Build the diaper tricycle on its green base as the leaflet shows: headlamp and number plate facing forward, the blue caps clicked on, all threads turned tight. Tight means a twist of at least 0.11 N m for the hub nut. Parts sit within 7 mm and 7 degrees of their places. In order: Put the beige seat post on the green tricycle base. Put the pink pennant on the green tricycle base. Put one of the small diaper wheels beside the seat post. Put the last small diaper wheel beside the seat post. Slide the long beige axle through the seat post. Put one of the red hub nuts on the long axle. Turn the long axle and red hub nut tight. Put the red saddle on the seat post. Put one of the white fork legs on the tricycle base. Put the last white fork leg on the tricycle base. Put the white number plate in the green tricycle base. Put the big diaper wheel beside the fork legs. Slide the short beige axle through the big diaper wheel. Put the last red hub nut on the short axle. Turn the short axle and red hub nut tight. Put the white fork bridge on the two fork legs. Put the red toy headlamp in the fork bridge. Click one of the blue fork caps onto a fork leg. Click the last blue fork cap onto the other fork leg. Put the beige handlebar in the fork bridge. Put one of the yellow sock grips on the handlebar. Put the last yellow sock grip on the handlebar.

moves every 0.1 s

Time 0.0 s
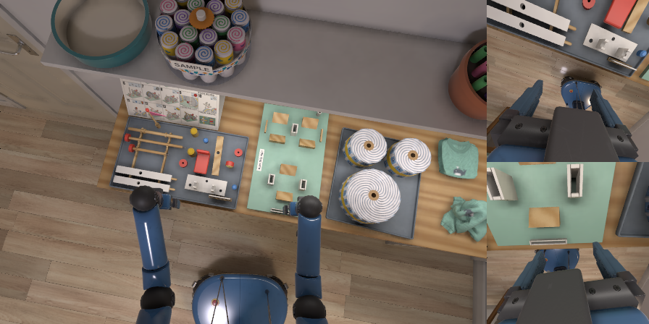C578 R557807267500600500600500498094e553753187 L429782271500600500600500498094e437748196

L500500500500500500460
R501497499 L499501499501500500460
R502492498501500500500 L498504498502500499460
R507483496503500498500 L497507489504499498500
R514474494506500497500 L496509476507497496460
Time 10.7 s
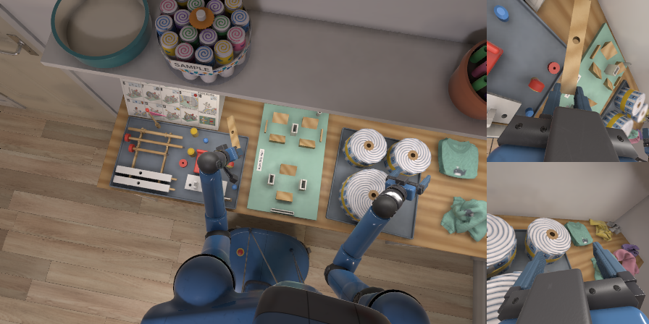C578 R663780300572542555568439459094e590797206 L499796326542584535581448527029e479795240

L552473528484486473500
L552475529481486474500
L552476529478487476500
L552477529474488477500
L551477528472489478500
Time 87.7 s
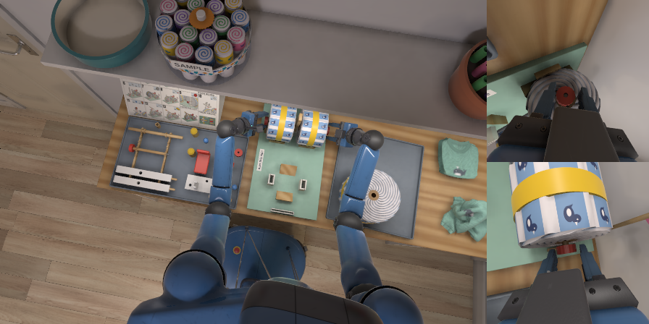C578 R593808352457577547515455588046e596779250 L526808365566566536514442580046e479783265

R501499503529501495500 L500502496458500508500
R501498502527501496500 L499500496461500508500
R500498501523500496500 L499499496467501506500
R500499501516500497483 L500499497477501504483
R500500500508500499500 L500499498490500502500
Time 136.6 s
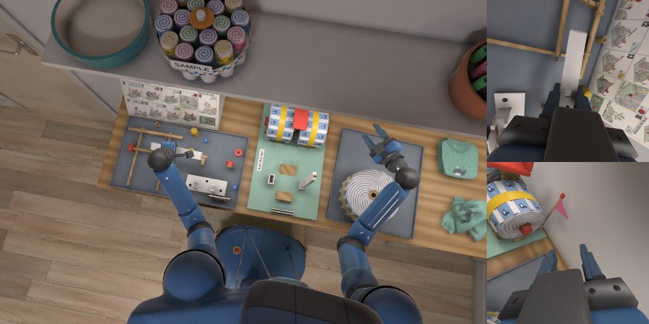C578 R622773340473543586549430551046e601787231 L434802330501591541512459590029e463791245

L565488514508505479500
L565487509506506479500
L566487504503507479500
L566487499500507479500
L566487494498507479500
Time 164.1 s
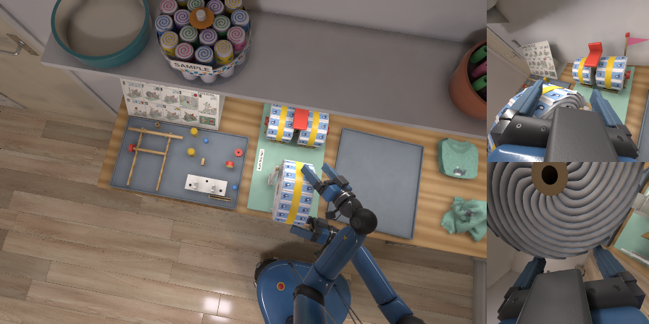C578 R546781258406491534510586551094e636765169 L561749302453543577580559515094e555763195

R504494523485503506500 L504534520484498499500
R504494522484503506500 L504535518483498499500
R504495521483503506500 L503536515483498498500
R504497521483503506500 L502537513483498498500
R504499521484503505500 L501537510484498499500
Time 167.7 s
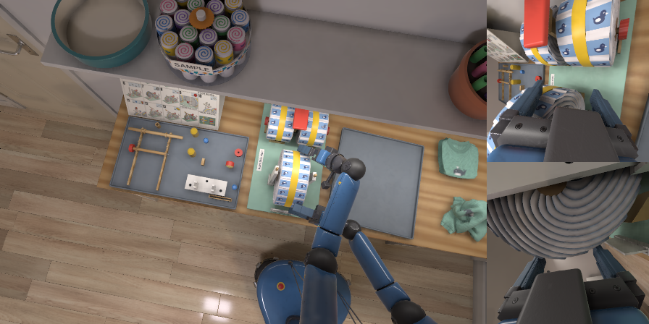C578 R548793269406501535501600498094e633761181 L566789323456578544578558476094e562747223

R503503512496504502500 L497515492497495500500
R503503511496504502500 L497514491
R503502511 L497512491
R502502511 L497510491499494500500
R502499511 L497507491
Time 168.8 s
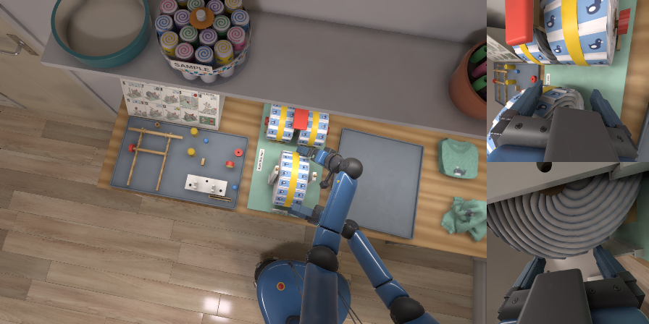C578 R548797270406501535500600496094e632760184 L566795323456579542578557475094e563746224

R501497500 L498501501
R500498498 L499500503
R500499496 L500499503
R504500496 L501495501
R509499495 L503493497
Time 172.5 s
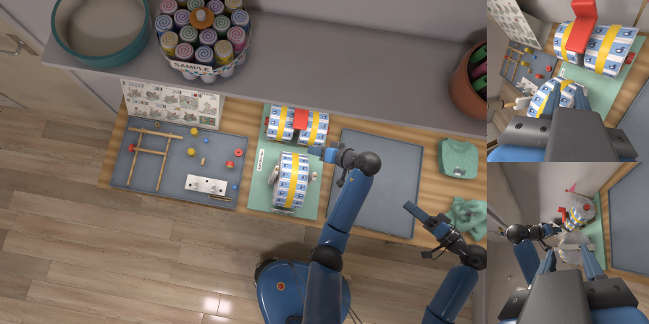C578 R637753270435527571543590506050e650765158 L565766320449577539585553507028e565741226

L499500500 B509516500
R498500501 B514526500
B520536499
B524543499
B528549499
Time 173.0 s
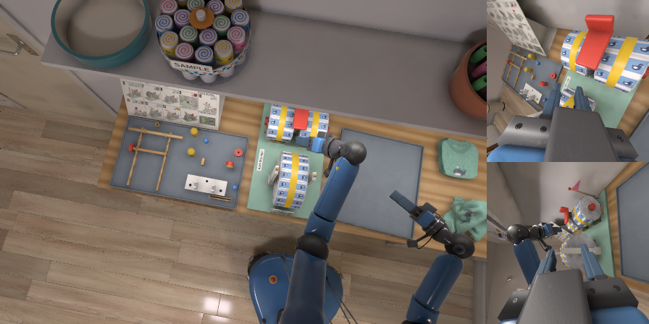C578 R625753280435526571543590506050e636765169 L553766331449577540585553506028e551741237

B530553499
B531556499
B531556499
B531556499
B530553499
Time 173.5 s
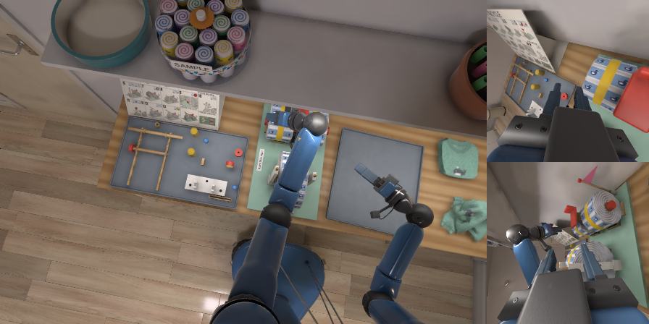C578 R598753303435527571543590506050e609765191 L526766354450577540585553506028e525741259

B527549499
B524543499
B520536499
B515527500
B510517500
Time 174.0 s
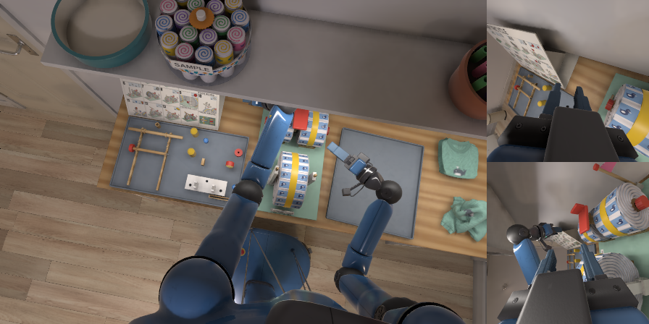C578 R578753320435527571544590505050e590765207 L506767371450577540585552506028e505741276

B504508500
hold
hold
hold
hold
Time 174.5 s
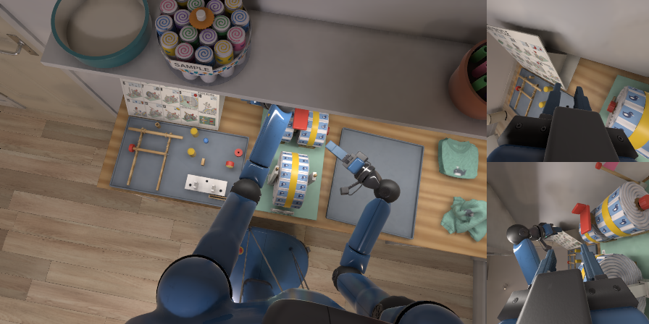C578 R577753320435526572543590506050e588765208 L506766371450577540585553506028e504741277

hold
R495500504 L496503500500499499500 B500500500
R494500504499499500500 L493506496501497499500
R497500502 L487513491502494498500
L479521487503491497500
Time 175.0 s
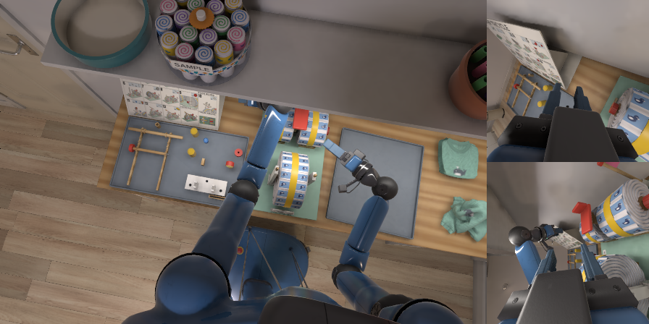C578 R575753322435527571543590505050e589765209 L502770369449577539585551511028e502743275

R500499499 L467527484504487495500
L456530481506483493500
L450528479507480492500
L448524477507479492500
L447519476507478491500
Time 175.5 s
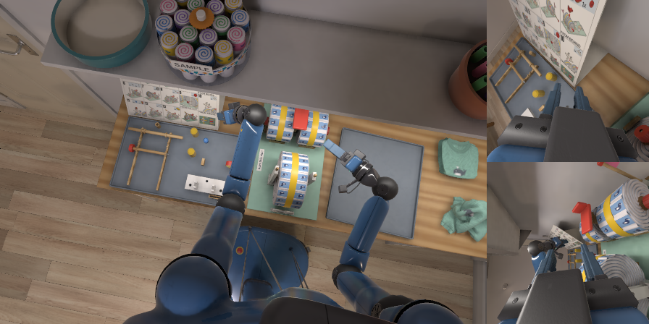C578 R575753322435527571543590505050e589765209 L479784359448580531582537543028e490753265

L448517476507477491500
L448516476506477492500
L447517477506478492500
L447520478506478492500
L448521478505478492500
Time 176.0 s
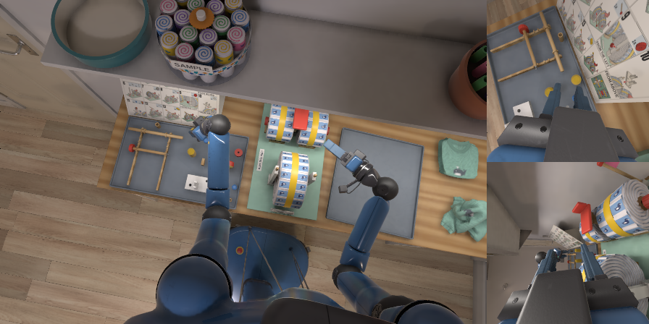C578 R576753322435527571543590505050e589765209 L450794346451585519560517578028e479758256

L448522479505479493500
L449524480505480494500
L450525482504482494500
L451525483504483494500
L455523486503486496500
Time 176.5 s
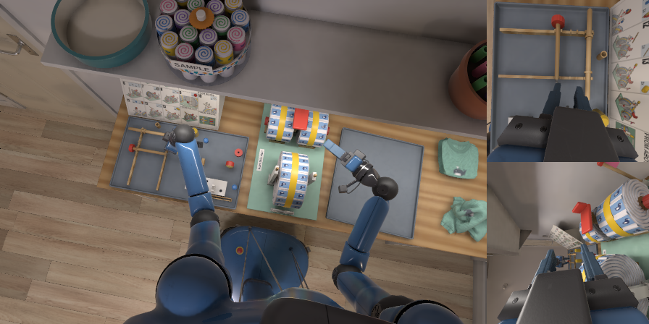C578 R575753322435527571543590505050e589765209 L425806336457590510532505595028e470759253

L463521489502490497500
L474516494502494498500
L484512498
L493506499
L498501499
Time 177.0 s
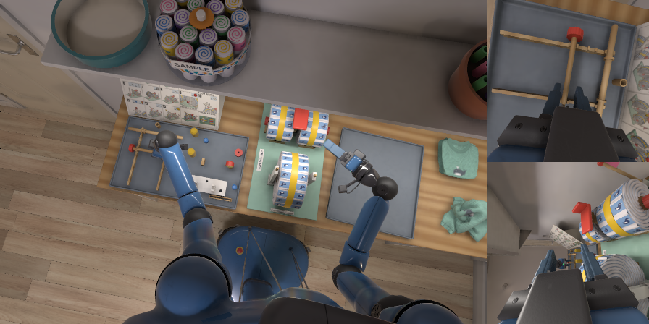C578 R575753322435527571543590505050e589765209 L409816332460591507519500598028e465757254

hold
L500500500500499500500
hold
hold
hold
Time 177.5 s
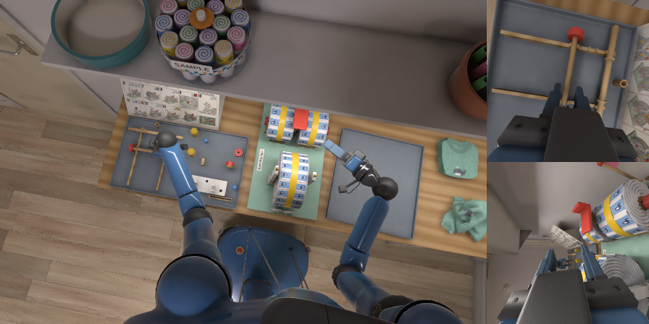C578 R575753322435527571543590505050e589765209 L409816332460591507518500598028e465757255

hold
L501499499
R501500499
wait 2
R500500500
hold
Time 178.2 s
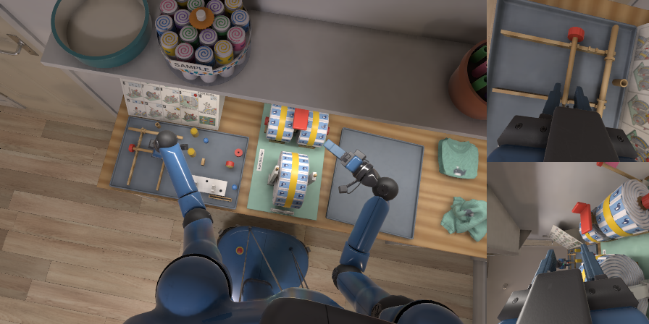C578 R576753321435527571543590505050e589765209 L409816332459591507518500598028e465758254

L499504500
L496510500
L493515501501500501500
L492519501
L493516501
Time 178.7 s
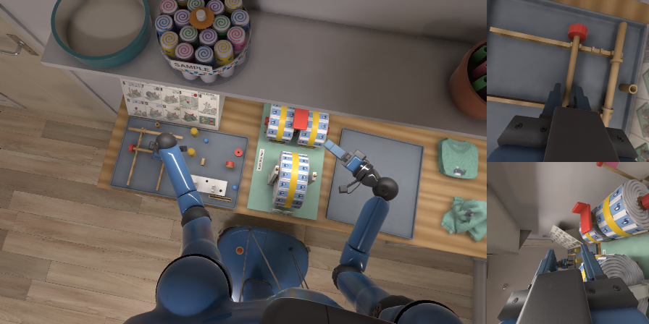C578 R576753321435527571543590505050e589765209 L406823332459591508518500598028e463757256

L495509501
L498504500500500500472
hold
hold
hold
L500500500
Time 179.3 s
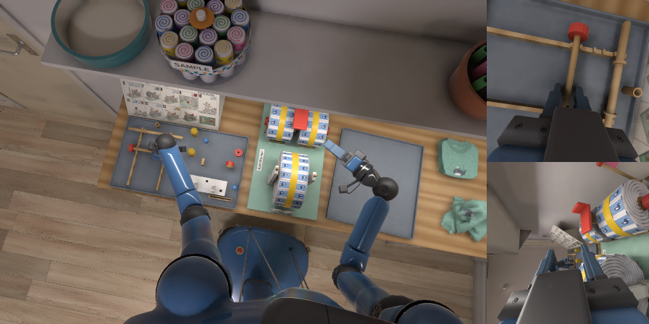C578 R576753321435527571543590505050e589765209 L406825332459591508518500598028e463756257

hold
hold
hold
hold
hold
L500497500
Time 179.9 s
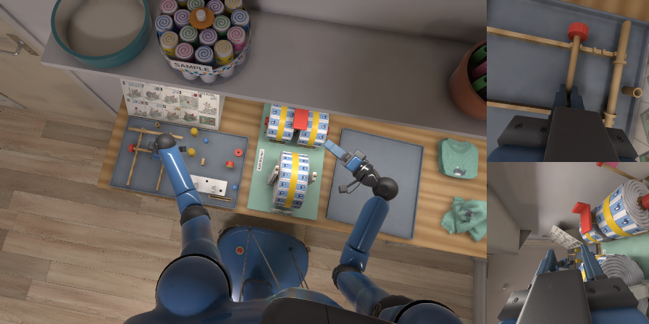C578 R576753321435527571543590505050e589765209 L405825332459591508518500598011e463756257

L500494500
L500489500
L500484499
L506479501501505501500
L516475504503513503500
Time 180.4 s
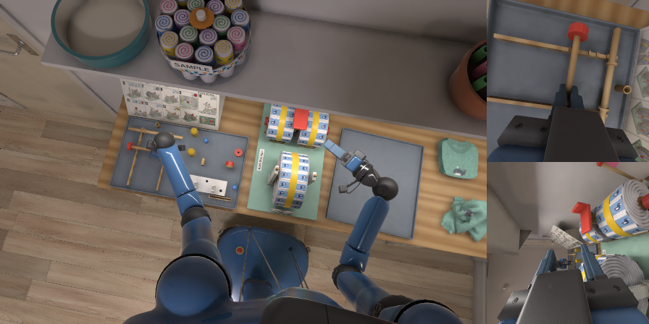C578 R576753322435527571543590505050e589765209 L406818333459591510521499598011e464757255

L529473506506522506500
L543473507508530508500
L552474507509535510500
L556475506510537510500
L558477505510537509500
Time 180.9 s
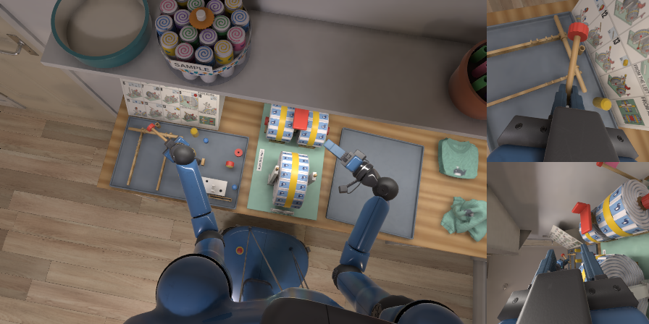C578 R576753321435527571543590505050e589765209 L430804336461580545570494571011e475764234

L559477504510537509500
L561478503510537509500
L563478503510538509500
L564478502510538509500
L565478501510537508500
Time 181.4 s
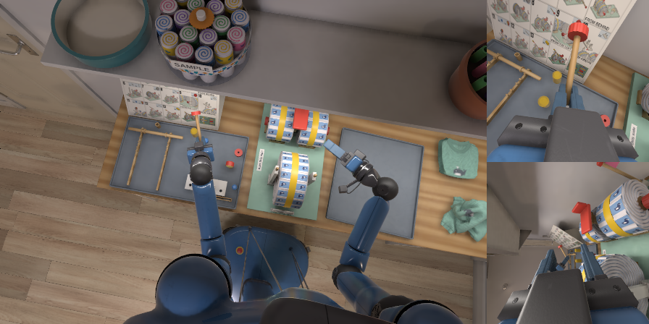C578 R576753321435527571543590505050e589765209 L463792338492565576600502509011e480765215

L565479500510537508500
L565480499510538508500
L565480498510538508500
L566480497511538508500
L566481497511538508500
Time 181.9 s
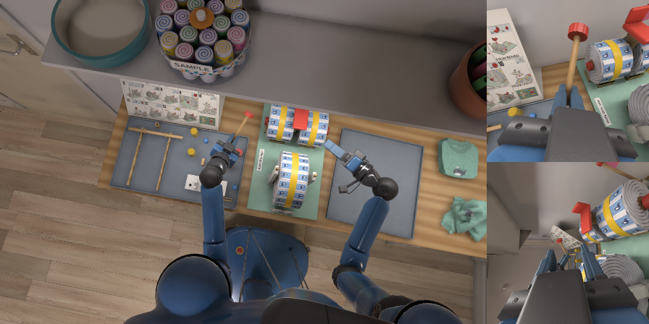C578 R576753321435527571543590505050e589765209 L498781337537553576581522445011e480765214

L565482496511537508500
L564483495511537508500
L563484494510538508500
L558485494510536507500
L552488494509532507500
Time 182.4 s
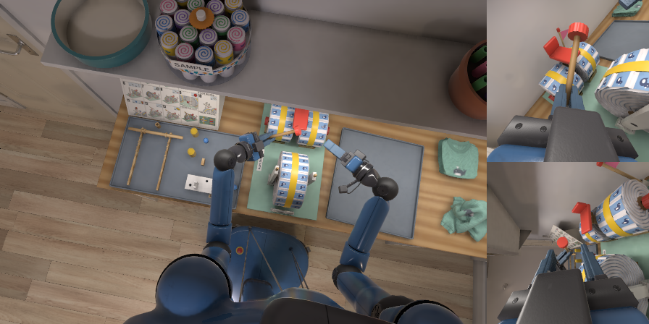C578 R576753321435527571543590505050e589765209 L532772334573549548525546415011e480765230

L543491494507525506500
L531494496504516504500
L518497498502508502500
L507499499501503500500
hold
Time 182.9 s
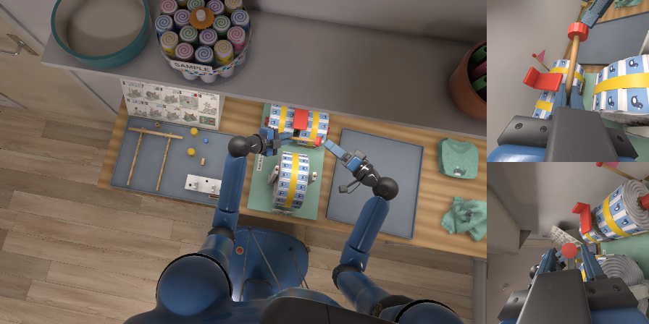C578 R576753322435527571543590505050e589765209 L546769333580551530498553415011e483763240

hold
hold
hold
hold
R495502505501500500500
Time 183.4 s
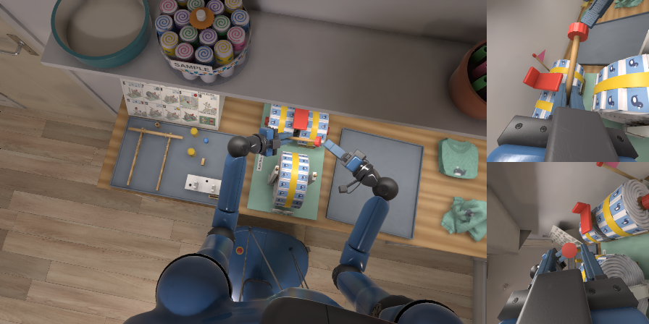C578 R576753322435527571543590505050e589765209 L546769333581551530499553415011e483763240

R490505510
R488505512
R488504513
R491503510
R495502505
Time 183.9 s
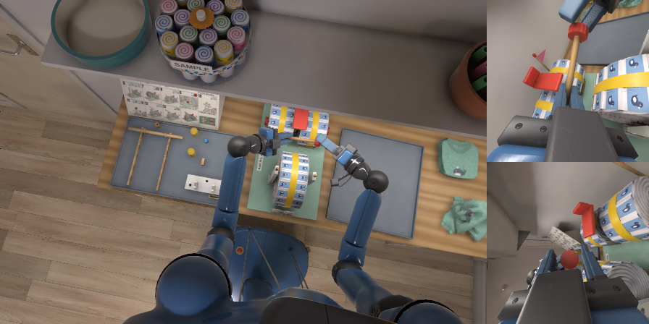C578 R570756328435527571543590506050e589764212 L546769333581551531499553415011e483763240

hold
hold
R500499499501500500460 L500499499
R500500500500500500460
R500500500500500500460
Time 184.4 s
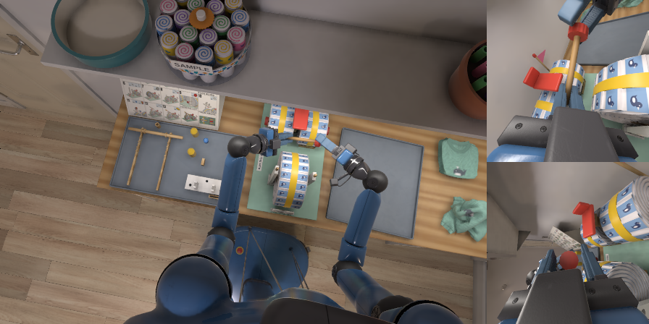C578 R570756328435527571543590506049e588764212 L546769332581551531499553415011e483763240

hold
R500500500500500500460
R500500500500500500490
R500500499500500500490 L500499500500500500518
R500499499500500500490
hold
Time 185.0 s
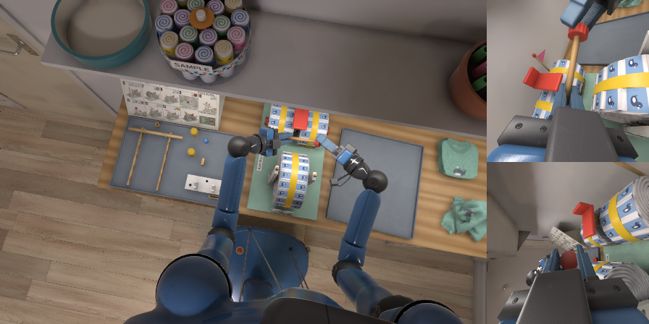C578 R570756328435526571543590506034e588764212 L546769333581551530499553415011e483763240

R499500500 L500500500
hold
hold
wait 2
L496497498
L492495497
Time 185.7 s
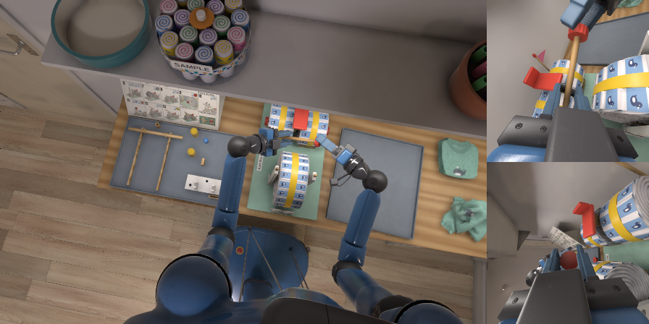C578 R569756328435526571543590506034e588764212 L546769333581551530499553415029e483763240

L487492495
R501500499 L483491494500500501500
R504501497 L477500497498499505500
R510503495499500501500 L472513501496498510523
R522503492497501502500 L468532507493497517500
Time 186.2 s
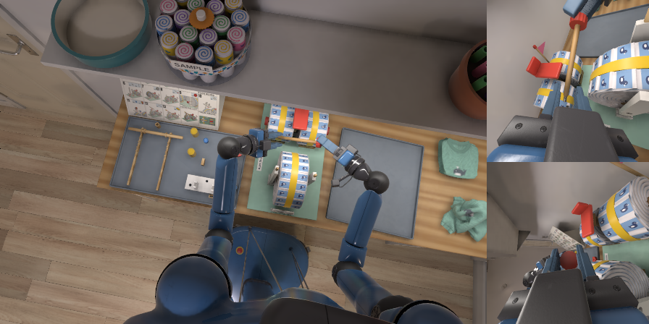C578 R572757327434526571543590506034e589765212 L535769331576558530496550414029e481763239

R535505489495501504500 L466548511490497524500
R548509485493501508500 L463556510488496527500
R556513483489502511500 L461556507487496529500
R560517483485503515500 L457555502486497531500
R559521485481503518500 L455551499486497531500
